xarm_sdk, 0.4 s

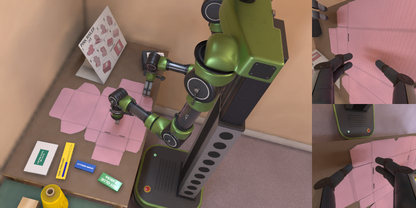R 301 -216 64, 0 41 -91, 0 91 41, 52, tips 0 -35 145, 12 34 147, -12 34 147. L 411 -23 66, 0 -58 -82, 0 82 -58, 53, tips 0 35 145, 12 -35 146, -12 -35 146. Base. Camera 213 877 1372, 1 -62 -79, -97 -20 14
right.set_servo_cartesian([301.2, -216.0, 64.2, 155.7, -0.3, 179.9])
right.set_gripper_position(353)
right.move_thumb(0.0, -35.2, 145.3)
right.move_index(11.5, 34.3, 146.8)
right.move_middle(-11.5, 34.3, 146.8)
left.set_servo_cartesian([411.1, -23.2, 66.2, -144.8, -0.3, -179.9])
left.set_gripper_position(357)
left.move_thumb(0.0, 35.5, 145.4)
left.move_index(11.5, -34.5, 146.5)
left.move_middle(-11.5, -34.6, 146.5)
base.move(0.0, 0.0, 0.0)

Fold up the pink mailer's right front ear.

right.set_servo_cartesian([301.0, -216.1, 51.9, 155.9, -0.3, 179.9])
right.move_thumb(0.0, -35.3, 145.1)
right.move_index(11.5, 34.5, 147.3)
right.move_middle(-11.5, 34.5, 147.3)
left.set_servo_cartesian([410.2, -24.5, 35.2, -144.9, 0.1, -180.4])
left.set_gripper_position(358)
left.move_thumb(0.0, 35.7, 145.4)
left.move_index(11.5, -34.8, 146.8)
left.move_middle(-11.5, -34.8, 146.8)
base.move(0.2, 0.0, 0.0)
